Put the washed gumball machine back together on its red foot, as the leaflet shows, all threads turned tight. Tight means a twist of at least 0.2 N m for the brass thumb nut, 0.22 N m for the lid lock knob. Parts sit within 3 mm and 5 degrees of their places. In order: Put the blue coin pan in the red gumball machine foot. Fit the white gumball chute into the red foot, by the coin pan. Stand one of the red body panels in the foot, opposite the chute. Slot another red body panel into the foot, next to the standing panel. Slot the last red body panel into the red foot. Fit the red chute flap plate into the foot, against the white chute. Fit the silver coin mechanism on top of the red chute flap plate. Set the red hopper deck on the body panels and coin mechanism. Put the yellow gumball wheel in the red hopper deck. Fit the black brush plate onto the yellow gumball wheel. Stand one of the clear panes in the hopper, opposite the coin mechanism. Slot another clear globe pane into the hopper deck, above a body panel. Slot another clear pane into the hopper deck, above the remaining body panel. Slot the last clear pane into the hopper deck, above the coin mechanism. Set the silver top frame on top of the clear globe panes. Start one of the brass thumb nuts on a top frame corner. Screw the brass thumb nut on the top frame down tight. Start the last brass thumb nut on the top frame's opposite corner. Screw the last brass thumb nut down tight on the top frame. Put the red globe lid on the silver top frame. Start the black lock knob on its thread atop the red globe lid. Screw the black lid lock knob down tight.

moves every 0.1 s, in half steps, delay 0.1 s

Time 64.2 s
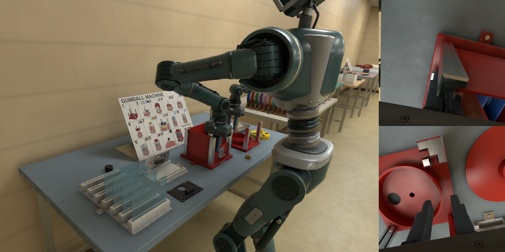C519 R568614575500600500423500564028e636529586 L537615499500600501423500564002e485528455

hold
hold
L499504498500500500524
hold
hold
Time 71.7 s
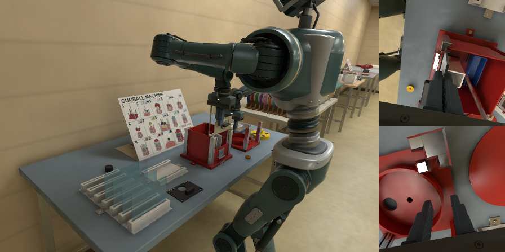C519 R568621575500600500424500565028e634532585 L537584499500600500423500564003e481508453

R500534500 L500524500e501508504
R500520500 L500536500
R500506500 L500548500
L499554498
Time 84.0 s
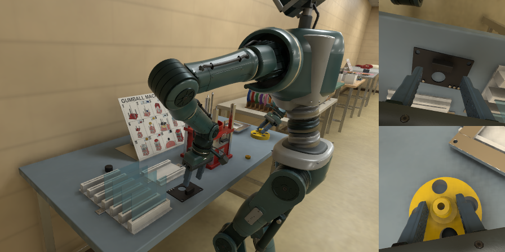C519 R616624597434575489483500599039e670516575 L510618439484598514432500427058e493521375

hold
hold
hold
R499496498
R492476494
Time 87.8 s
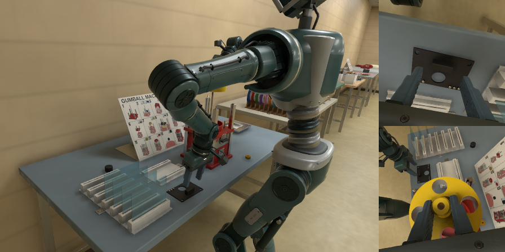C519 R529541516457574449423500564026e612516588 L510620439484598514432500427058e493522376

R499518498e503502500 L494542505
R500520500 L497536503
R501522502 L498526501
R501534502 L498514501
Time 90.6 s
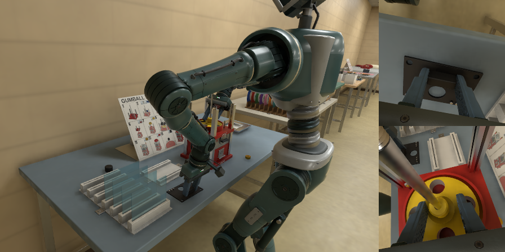C519 R528586516457574449424500565044e615536584 L508630440484598514432500427039e490528381

R502486499 L500488503
R502454499 L496464508
R503420503499506496512 L491438520
R506400508499514486500e494444515 L486418537500498500500e496468493
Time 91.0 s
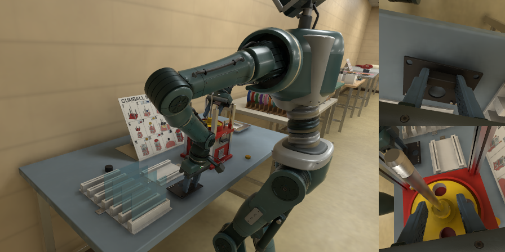C519 R528580516457575449423500564045e615534584 L508625441484598514432500427039e490526380

R516396523499520480500e500434516 L482406551e491468505
R527400542498524476500 L479402559
R542428564498528473500 L478400562
R553466586500530472500 L478398565
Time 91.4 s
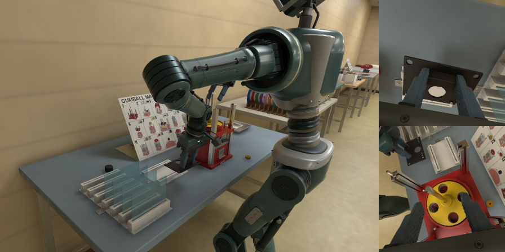C519 R533559522462580455436512576057e616522587 L504605452484598514433500426039e489519380

R557506601500532472500 L477398566500498500500
R555532605500536472500 L477398566e472468544
R548550603501538470500 L478398565e471458550
R541560601501540470500 L477398563
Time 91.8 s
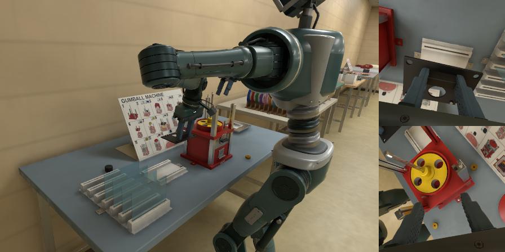C519 R544561543469588464460523589057e631517588 L499583466484598514434500425039e484514387

R536568597504540471500 L478400565
R535574596506542472500 L482400566502498499500
R533576594507544474500 L495400569
R533576594508544475500e509504498 L513404569500498500500
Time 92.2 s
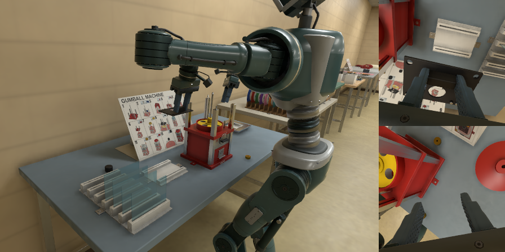C519 R552576564479594474494525597057e638518588 L495561480484598514434500425039e479505399

R532576593509542477500 L537414570
R531574594509542480500 L562426569e497446601
R532574593510542481500 L581440563500498500500e505446604
R532574593512540483500 L594452557
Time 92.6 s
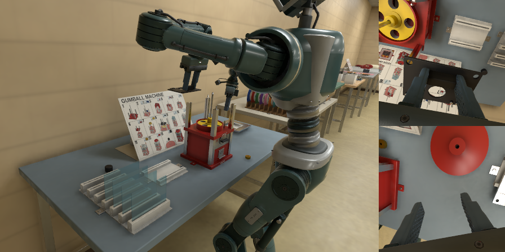C519 R559592584489598485529518594057e639520587 L504544494484598513435500424039e477495418

R531572591511536485500 L603464555
R531574591513534487500 L606474553
R530570587512532490500 L599496548
R525562578509526492500 L584524539500498500500
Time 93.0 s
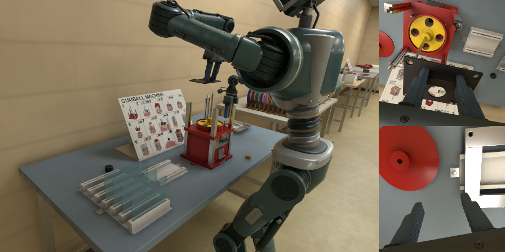C519 R566608603497600495554506584057e635524587 L526537506484598513436500423039e482485442

R519550564506518495500 L558544527
R515538550505510496500 L531550516e512514537
R508524532504504499500 L512540505e503510513
R503510513 L503518500e500506503
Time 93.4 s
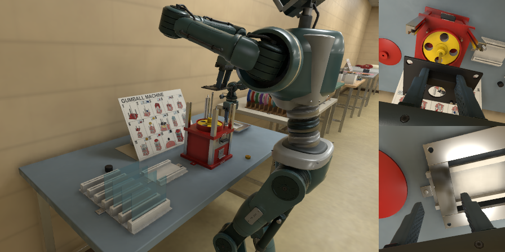C519 R570618616501600499564500577057e631529586 L537546511484598513436499423039e487486457

hold
R500500500
hold
L498502501
L497506503
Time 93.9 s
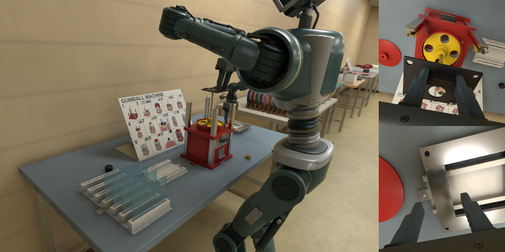C519 R570619617500600500564500577057e630530586 L537547511484598513436500423039e487487457

L495524504501500502500
L496552501
L499572498
L500576500
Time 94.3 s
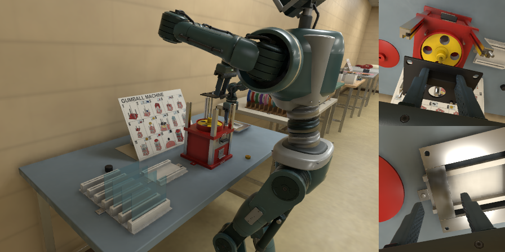C519 R570619617500600500564500577057e630530586 L536555512483598514436500423039e487490458

L500576500
L500576500
L502570499e503532513
L500560500e503528510
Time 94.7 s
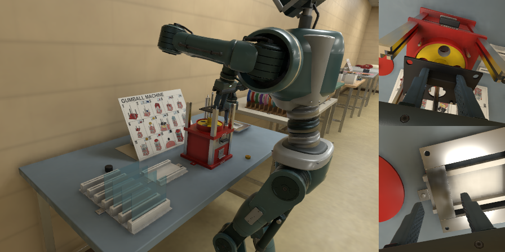C519 R570619617500600500564500577057e630530586 L536571512483598513436500423039e486499461

Re498494501 L500544500
L500530500
L500520500
L500520500
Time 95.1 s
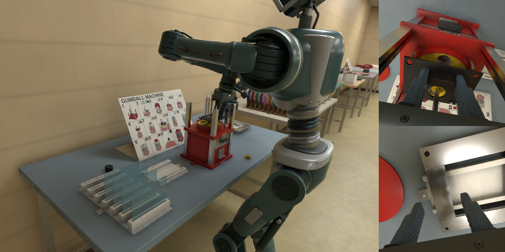C519 R570618617500600500564500577057e630529586 L537580512483598514436500423039e487504463

L500518500
L500518500
L500518500
L500516500
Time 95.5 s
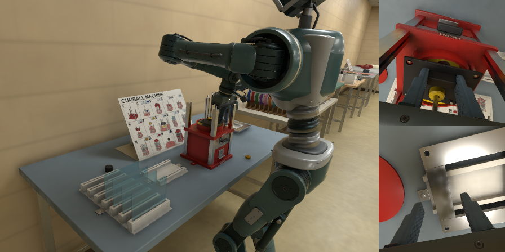C519 R570619617500600500564500577057e630529586 L537584512483598514436500423039e487507463

L500512500
hold
L500502500
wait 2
L499502498500500500519
